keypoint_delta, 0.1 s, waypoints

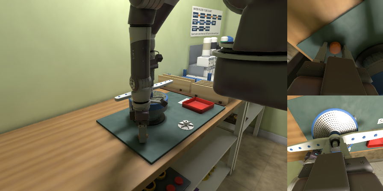R 14 216 714, 0 100 0, 74 -1 67, 31. L -15 376 534, 0 100 0, -4 0 100, 50. Base. Camera 1266, -1 36 93, 100 3 0

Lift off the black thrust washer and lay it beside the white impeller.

R500480501508500504493500492 L501500500498500500498500500 B500500500
